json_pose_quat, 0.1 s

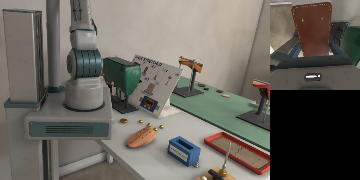R 51 414 214, 1 1 -100, 84 54 1, 99. Base. Camera 104 -886 555, 16 93 -32, 99 -14 9
{"arm": {"position": [0.051, 0.414, 0.214], "rotation": [0.001, -0.478, -0.879, -0.007], "gripper": 0.099}, "base": [0.000, 0.000, 0.000]}

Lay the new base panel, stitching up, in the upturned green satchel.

{"arm": {"position": [0.079, 0.405, 0.269], "rotation": [0.001, -0.481, -0.876, -0.003], "gripper": 0.089}}
